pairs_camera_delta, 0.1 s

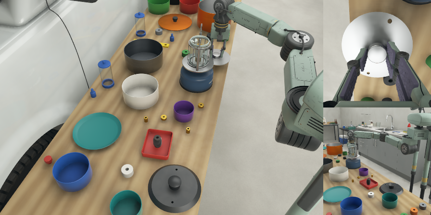R 272 -269 1361, 1 70 72, -98 -12 14, 36. Base. Camera 847, -1 -70 -71

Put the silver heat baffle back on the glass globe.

position x=-3 y=-42 z=-46 rotation rx=+0.0 ry=-1.4 rz=-1.4 grip=-5 | base forward=+0 left=+0 turn_left=+0.0
